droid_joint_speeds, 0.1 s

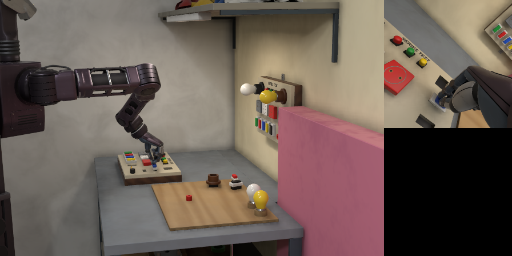R joints 94 27 -126 101 50 -73 126, 529 -118 73, 1 0 -100, 81 -58 1, 0, tips 13 33 105, 21 42 105, 5 39 103, -9 34 55, -18 33 50. Torso joints 720. Base. Camera -833 -1565 564, 72 67 -18, 68 -74 -2

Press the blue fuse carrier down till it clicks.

[0.00, 0.02, 0.00, 0.02, -0.01, 0.00, 0.00, 1.00, 0.003, 0.026, -0.054, -0.010, -0.014, -0.021, -0.002, -0.007, -0.015, 0.000, 0.000, 0.000, 0.009, 0.000, -0.004, -0.001, 0.000, 0.000, 0.00]
